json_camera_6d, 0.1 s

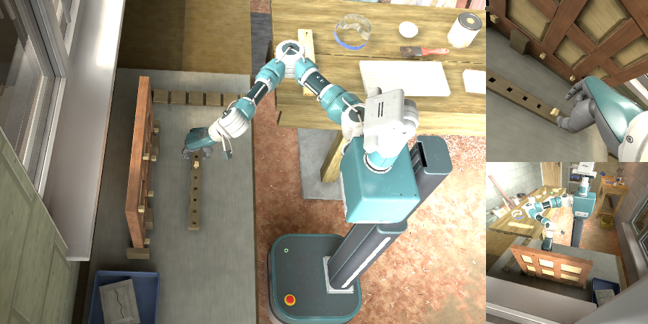R -156 -17 1728, -14 49 86, -99 -6 -12, 25, tips 15 19 124, 15 74 126, 6 44 74, -10 40 66, -21 39 60. Base. Camera 1615, 10 -49 -86
{"arm": {"position": [-0.156, -0.017, 1.728], "rotation": [0.009, 0.869, -0.494, -0.991, -0.060, -0.122], "gripper": 0.025, "thumb": [0.015, 0.019, 0.124], "index": [0.015, 0.074, 0.126], "middle": [0.006, 0.044, 0.074], "ring": [-0.010, 0.040, 0.066], "little": [-0.021, 0.039, 0.060]}, "base": [0.000, 0.000, 0.000]}

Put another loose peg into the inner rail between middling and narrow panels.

{"arm": {"position": [-0.156, -0.009, 1.743], "rotation": [0.009, 0.870, -0.494, -0.995, -0.041, -0.090], "gripper": 0.025, "thumb": [0.015, 0.019, 0.124], "index": [0.015, 0.075, 0.126], "middle": [0.006, 0.043, 0.074], "ring": [-0.010, 0.040, 0.066], "little": [-0.021, 0.039, 0.060]}, "base": [0.000, 0.000, 0.000]}
